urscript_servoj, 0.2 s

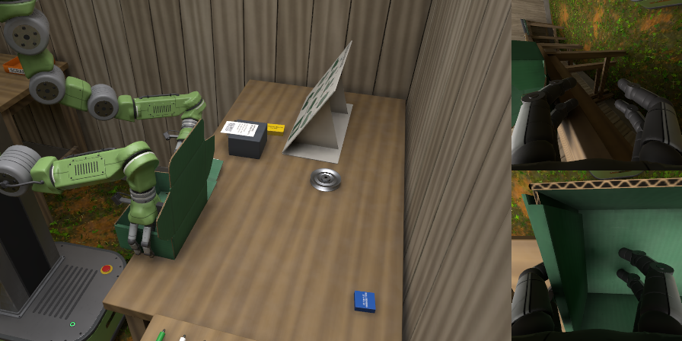R joints -8 -3 70 37 46 -134 -30, 541 -143 800, 0 -6 -100, 5 100 -6, 65, tips 18 -41 147, 18 40 146, -18 40 147, -18 -40 147. L joints 33 2 43 39 102 -137 -58, 488 237 737, 11 -81 -57, -7 57 -82, 60, tips 18 38 146, 18 -38 147, -18 -38 147, -18 38 146. Torso joints 618. Base. Camera 973 -842 1640, -17 77 -61, 98 21 0
servoj([-0.1480, -0.0460, 1.2283, 0.6523, 0.8036, -2.3307, -0.5297]) # right
rq_move(124) # right
set_thumb([0.018, -0.041, 0.147]) # right
set_index([0.018, 0.040, 0.146]) # right
set_middle([-0.018, 0.040, 0.147]) # right
set_ring([-0.018, -0.040, 0.147]) # right
servoj([0.5678, 0.0411, 0.7554, 0.6852, 1.7881, -2.3859, -1.0157]) # left
rq_move(135) # left
set_thumb([0.018, 0.038, 0.146]) # left
set_index([0.018, -0.038, 0.147]) # left
set_middle([-0.018, -0.038, 0.147]) # left
set_ring([-0.018, 0.038, 0.146]) # left
set_torso([0.618])
set_base([0.000, 0.000, 0.0000])

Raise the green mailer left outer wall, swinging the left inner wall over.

servoj([-0.1574, -0.0376, 1.2031, 0.6502, 0.7745, -2.3157, -0.5293]) # right
rq_move(112) # right
set_index([0.018, 0.045, 0.147]) # right
set_middle([-0.018, 0.045, 0.148]) # right
servoj([0.5358, 0.0730, 0.8851, 0.5661, 1.9312, -2.5747, -0.8810]) # left
rq_move(134) # left
set_ring([-0.018, 0.039, 0.147]) # left
set_base([0.000, 0.000, -0.0001])
